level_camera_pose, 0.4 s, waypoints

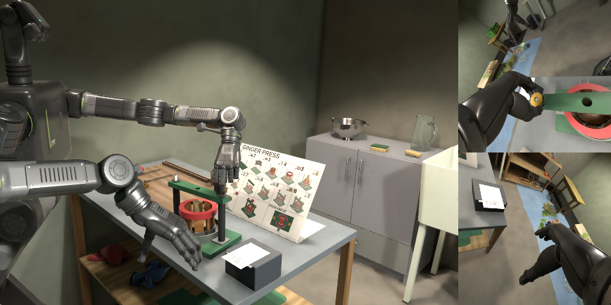R -125 445 703, 0 100 0, 100 0 -4, 96, tips 15 -12 123, 21 106 124, 4 106 125, -13 107 122, -28 104 102. L -18 426 1066, 0 100 0, 17 0 99, 25, tips 15 -26 124, 24 -67 125, 6 -66 125, -10 -43 56, -22 -42 51. Base. Camera 1434, 0 28 96, 100 -1 0
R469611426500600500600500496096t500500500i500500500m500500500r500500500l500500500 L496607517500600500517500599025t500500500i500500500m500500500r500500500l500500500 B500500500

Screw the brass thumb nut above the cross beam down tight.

L495606517500600500516500599027t500502500i500498500m500498500r500501500
